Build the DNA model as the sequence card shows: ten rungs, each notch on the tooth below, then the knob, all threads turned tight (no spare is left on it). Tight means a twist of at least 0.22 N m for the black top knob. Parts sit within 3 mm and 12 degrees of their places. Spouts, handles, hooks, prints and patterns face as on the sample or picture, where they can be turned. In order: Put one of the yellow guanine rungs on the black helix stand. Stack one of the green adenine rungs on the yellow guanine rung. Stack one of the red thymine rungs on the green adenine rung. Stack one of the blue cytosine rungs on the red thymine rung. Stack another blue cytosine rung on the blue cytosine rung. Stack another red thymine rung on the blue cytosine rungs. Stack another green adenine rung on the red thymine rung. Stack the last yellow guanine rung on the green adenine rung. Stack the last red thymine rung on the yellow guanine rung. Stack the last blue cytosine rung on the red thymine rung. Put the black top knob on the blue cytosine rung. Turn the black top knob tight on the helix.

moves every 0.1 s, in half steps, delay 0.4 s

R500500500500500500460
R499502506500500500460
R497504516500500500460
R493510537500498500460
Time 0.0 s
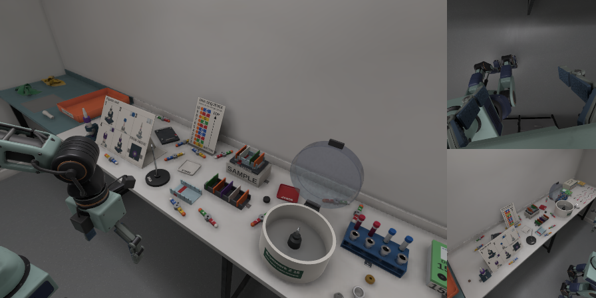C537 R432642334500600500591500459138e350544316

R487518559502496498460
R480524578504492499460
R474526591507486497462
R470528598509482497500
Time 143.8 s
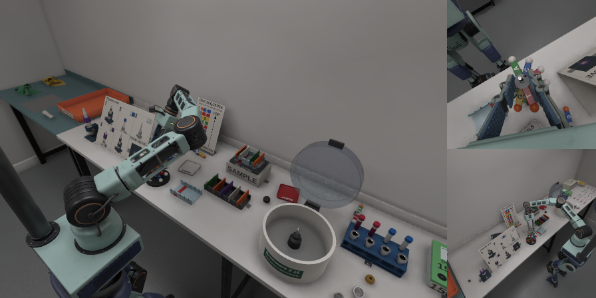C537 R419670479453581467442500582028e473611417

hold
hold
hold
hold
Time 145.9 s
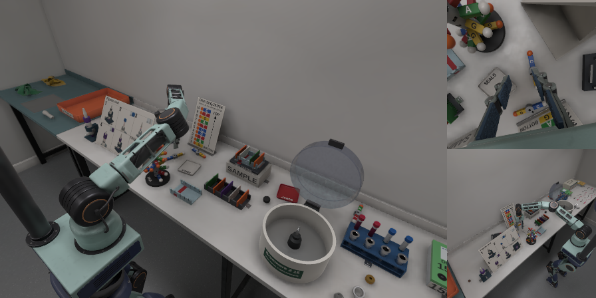C537 R435692519495600495444501583047e453615437

hold
hold
hold
R497512495500502500500
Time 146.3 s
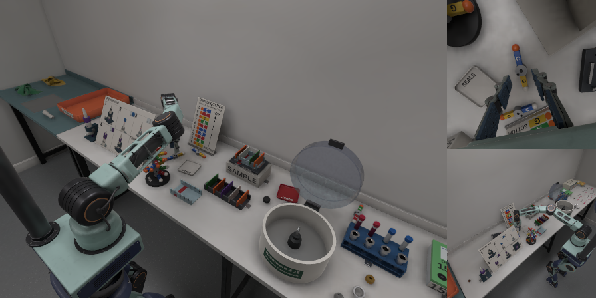C537 R434702525501600500444501583047e450618439

R496526491500504500500
R496542491
R497548495500502500500
R498542498
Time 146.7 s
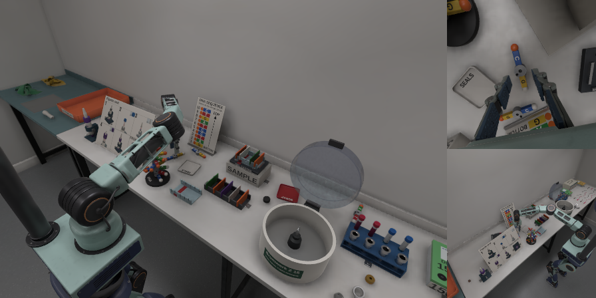C537 R434702525500600500445500583047e451619439

R500528500
R500514500
hold
hold
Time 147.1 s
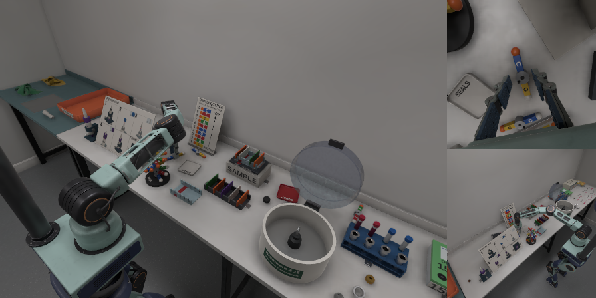C537 R433712523501600500446500584047e451622439

R500498500500500500472
hold
hold
hold
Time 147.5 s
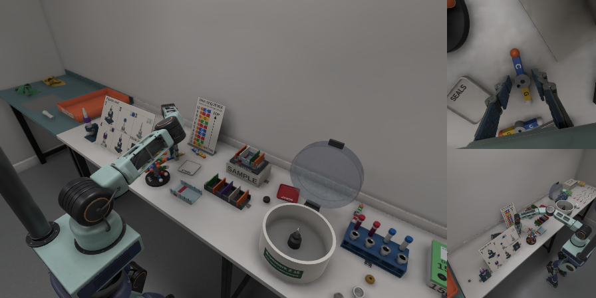C537 R433714523501600500446500584047e451623440

hold
hold
hold
hold
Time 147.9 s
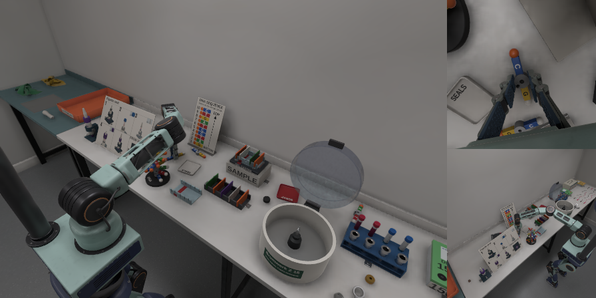C537 R433713523501600500446500584028e451623440

R502490500
R502476498e505492497
R505454495500506500500e510480490
R506442491500514500500
R506442491500522500500
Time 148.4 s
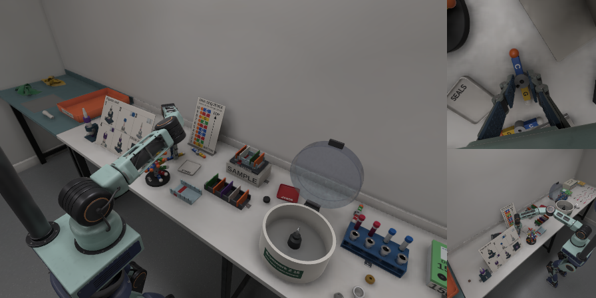C537 R433713523501600500446500584028e451623439

R506450491500530500500
R504456491500536502500
R502458488500538502500
R502458488498536500500
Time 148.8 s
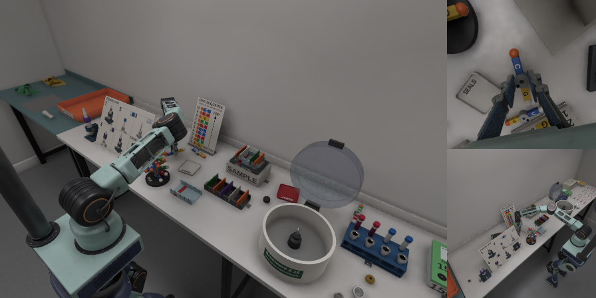C537 R434702522501600501454500589028e453616437

R502456488498536500500e504476487
R501458486500536500500
R501458486500538500500
R499458486500538500500
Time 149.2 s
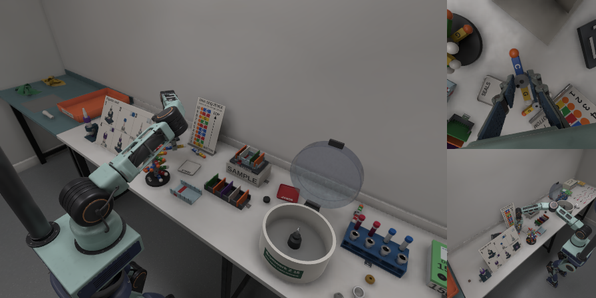C537 R435691519501600500483500599028e454609434

R499458486498538500500
R499458484500536500500
R497458483500536500500
R495460481500536502500
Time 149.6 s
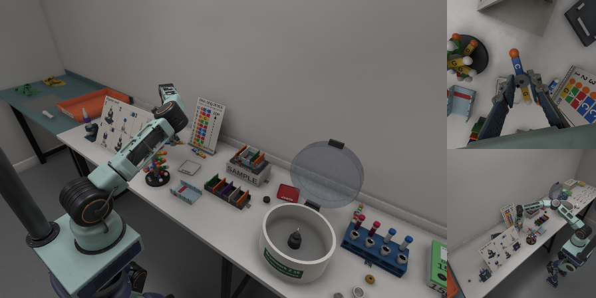C537 R435683517501600501509499600028e455603431

R497460481498538502500e501476484
R497460481498538500500e499476484
R493460481500536500500
R491460480500536500500
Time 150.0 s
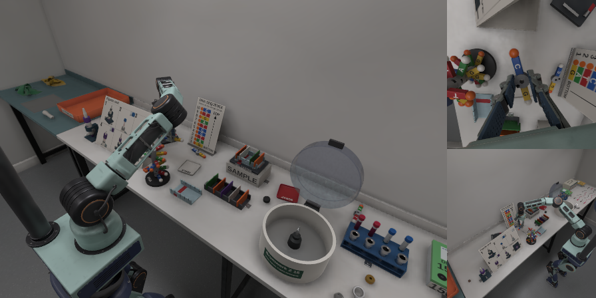C537 R434673513501600501539499592028e455595427

R494462479500536500500
R494464479500538500500
R492464476498536502500
R490464476498536502500
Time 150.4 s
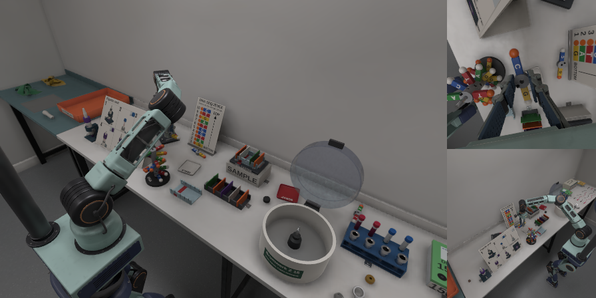C537 R433665509501600501560499580028e454589423

R490466474500536500500e496470477
R489468472500538500500
R489468470500538500500
R487472469498536500500
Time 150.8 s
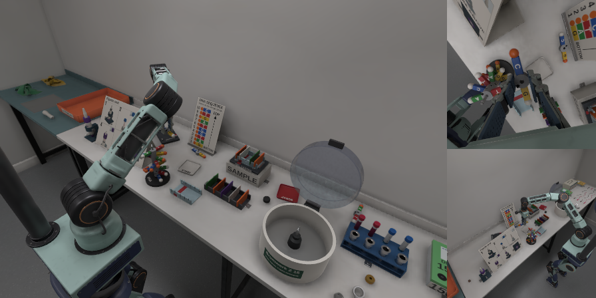C537 R431657504500600500580500560028e452581418

R486474467498536500500
R484480465500538500500
R485484461500538500500
R485492461500536502500e492474466
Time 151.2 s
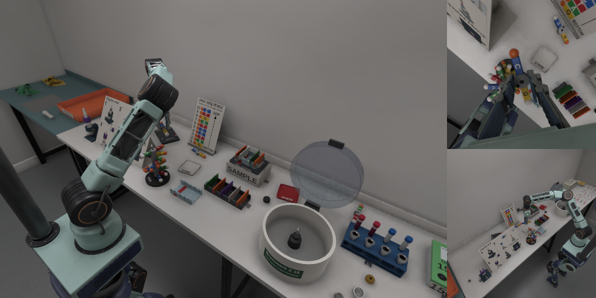C537 R428649496501600500595499532028e451574412

R484502463500532502500e495478471
R486514463498528500500e493478472
R486522465500524500500
R490524476500516502500
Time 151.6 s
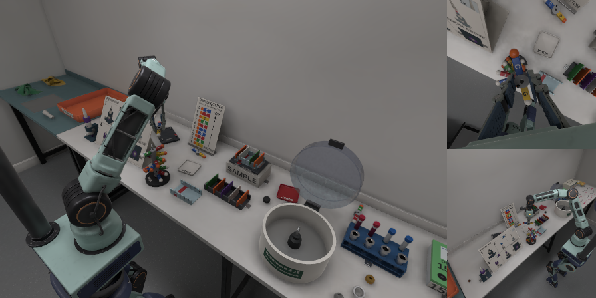C537 R425647488500600500600499504028e448566404

R495522485500508502500
R499514494
hold
hold
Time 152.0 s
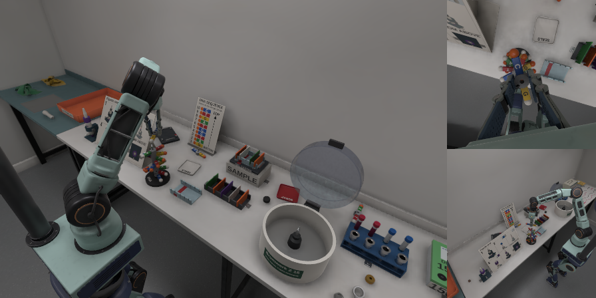C537 R422651482500600500599500489028e446562399

hold
R492506499500498500500
R483512495500494500500
R481516494500492498500
R482520497500494500500
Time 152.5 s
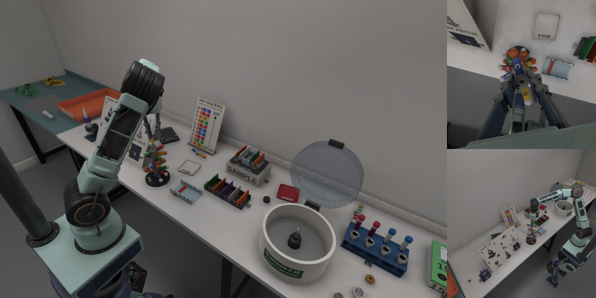C537 R422652481500600500599500489028e446562399

R490522498
R498518500
R500514500
R498512500
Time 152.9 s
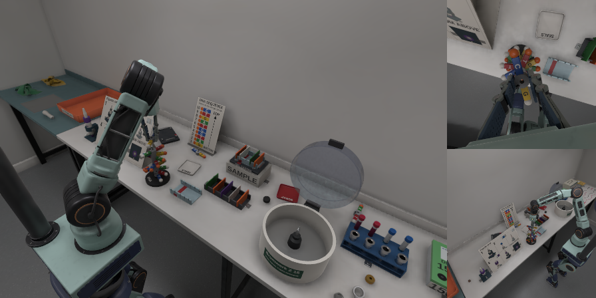C537 R418656480500600500600500493028e446562400

R500508500
hold
hold
hold
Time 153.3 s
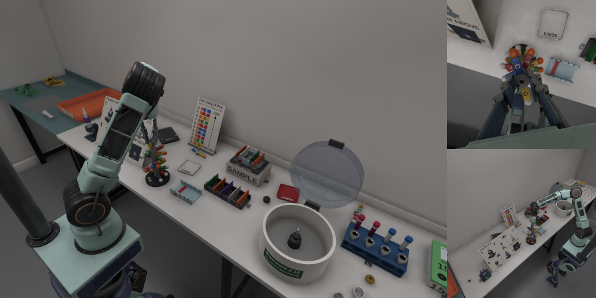C537 R418659480500600500600500493028e446563401

R500508500
R500518498
R500524500
R500526500e508512510
R498524500e509510508
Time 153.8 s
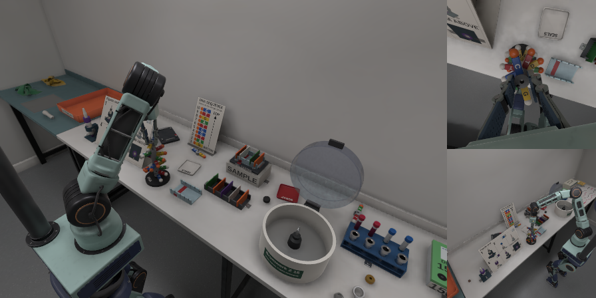C537 R418660480500600500600500493028e446563401

R500514500e503506505
R500506500e502502502
hold
hold
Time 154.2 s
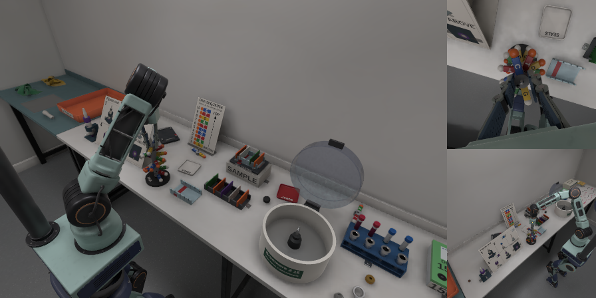C537 R418666480500600500600500493028e448565403

hold
R500502500500500498519
hold
hold
hold
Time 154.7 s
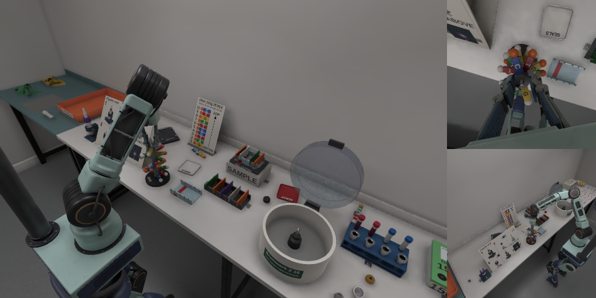C537 R418666480500600500600500493028e448566403

hold
hold
hold
hold
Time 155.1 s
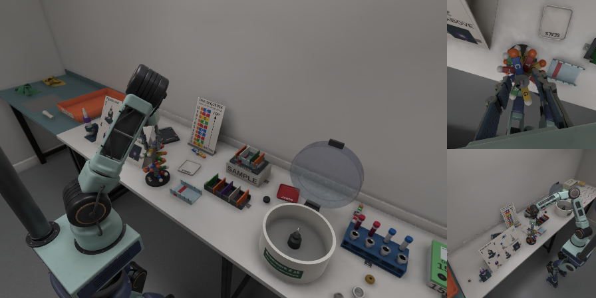C537 R418666480501600500600499493047e448565403

R500488500
R500474498
R505456495
R512444490
R532450481
R553468475e515492460
R578490471
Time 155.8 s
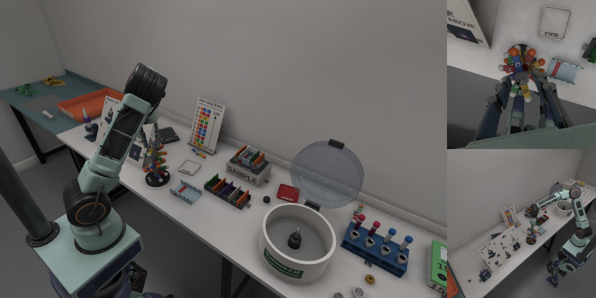C537 R419659479501600500600499493047e446563401

R595504470498498502500
R603512470498496500500
R605518472500494500500
R604522474500492500500e542520469
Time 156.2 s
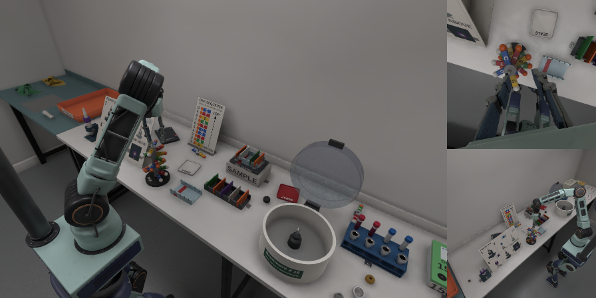C537 R432654474501600500600499493047e449561392

R604522476500492500500e543524473
R605524478500492498500e541526477
R604524476500490498500e538528478
R602526476500490498500e538530482
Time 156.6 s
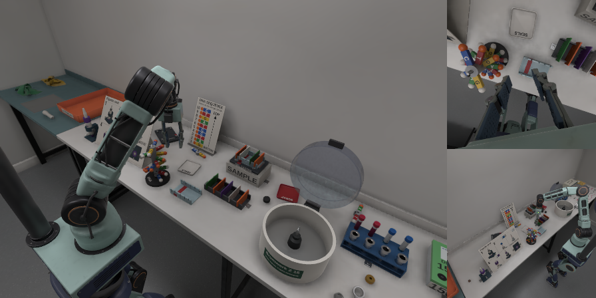C537 R452657469500600500600500497047e456563384

R604526478500492498500e537532484
R601528480500492500500e539534489
R604532478500492500500e538538491
R604534478500492498500e536540490
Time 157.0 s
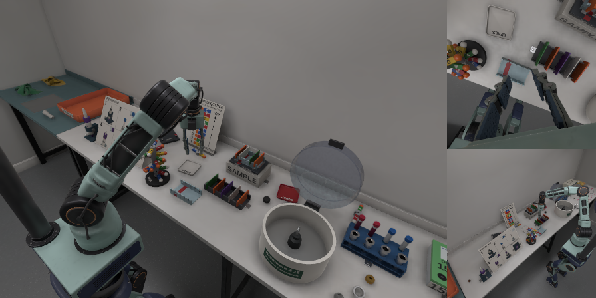C537 R475662463500600500600500505047e465570378

R602534478500490498500e536544492
R599536479500490498500e533546496
R599540479500492498500e533548500
R597542479500492498500e532550502
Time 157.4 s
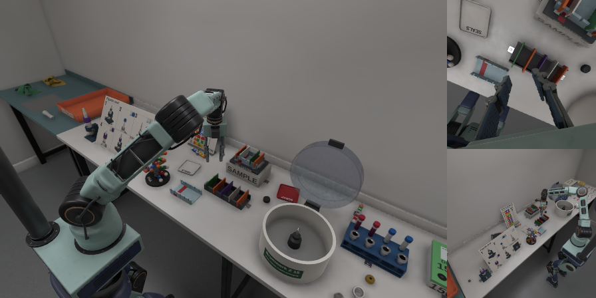C537 R500670458500600500599500512047e474578376

R597542479500490498500e530554505
R596546477500490498500e527556509
R591550478500492498500e524558512
R589554479500492498500e523564516
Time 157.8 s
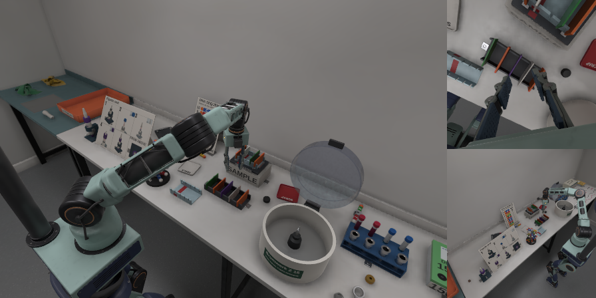C537 R519677454499600500598501518047e482589376

R587558479500494498500e521570520
R577556479500496498500
R560550484
R538540491
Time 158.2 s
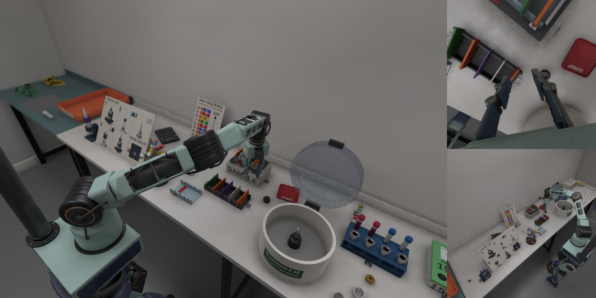C537 R539688449499600500597501524047e488603379

R519526497
R508510499
hold
hold
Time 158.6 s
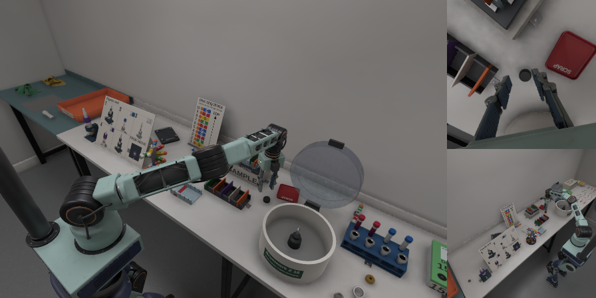C537 R552700445499600500596501526047e490616384

R500500500
hold
R499506496
R497512491
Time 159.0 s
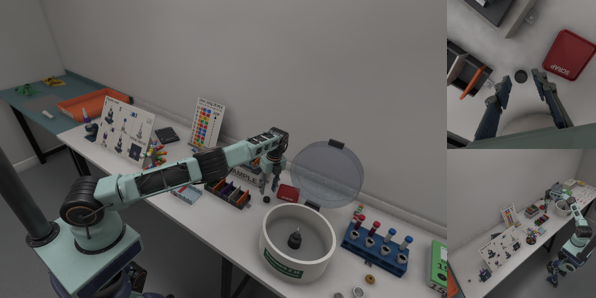C537 R553701445500600500597500526047e490617385

R498526487
R500536488
R499540494
R498536500
R500528502
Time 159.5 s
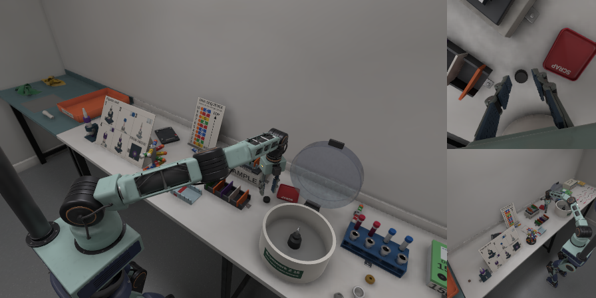C537 R553703443500600500597500526047e491617383

R500520500
hold
R500502500
hold
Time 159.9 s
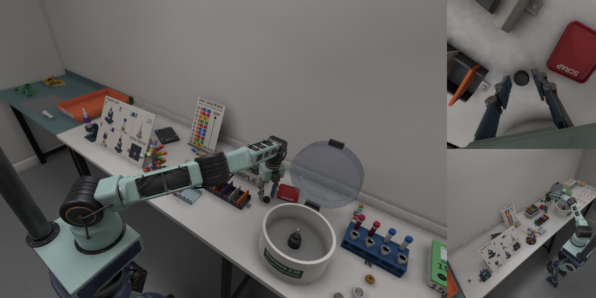C537 R553712442500600500597500526047e491621383

R500500500500500500475
hold
hold
hold
hold
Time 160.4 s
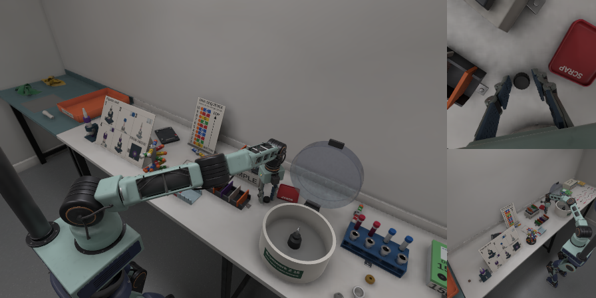C537 R553713442500600500597500526046e491621383

hold
hold
hold
R500488500
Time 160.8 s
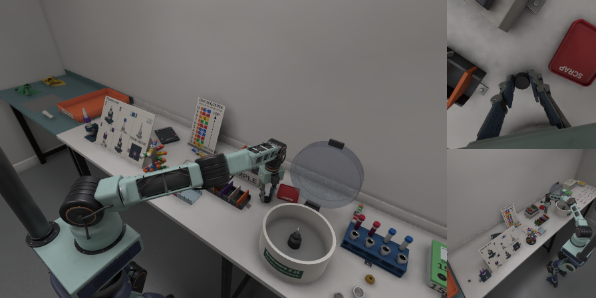C537 R553713442500600500597500526031e491621383

R498472500
R489448502
R477430506e495456481
R455418510500494500500
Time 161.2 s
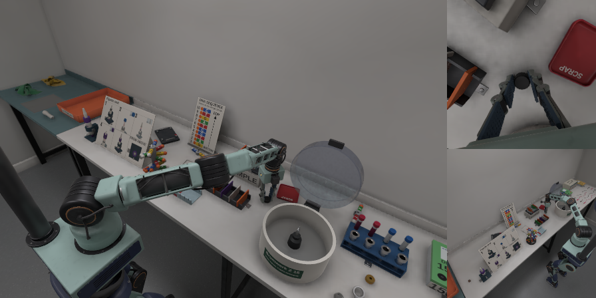C537 R553712442500600500597500526030e491621383

R438420515500488500500
R423424521500484502500
R415434523500478502500
R408442524500476502500
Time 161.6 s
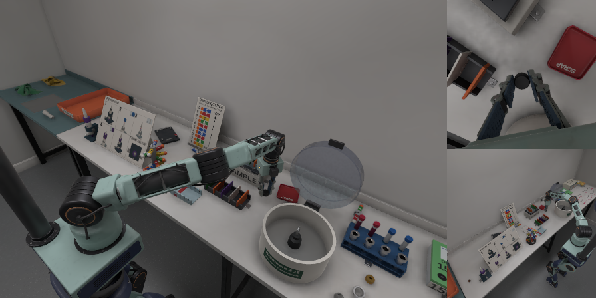C537 R546696444501600500596499529030e490610378

R406446526500476502500e478450486
R402450527500476502500e479458490
R402454527500474502500
R402454527500474502500
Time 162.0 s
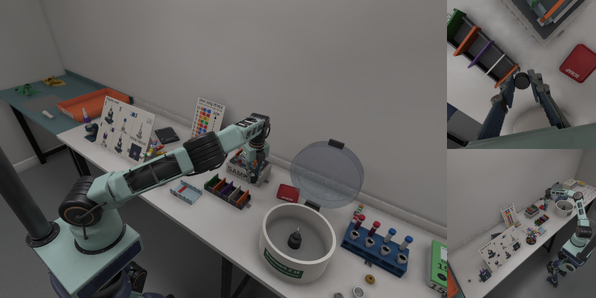C537 R527682449502600500590498544030e485595374

R401456529500476502500
R401458529500476502500e478468508
R399458529500476502500e480474511
R400460527500476502500
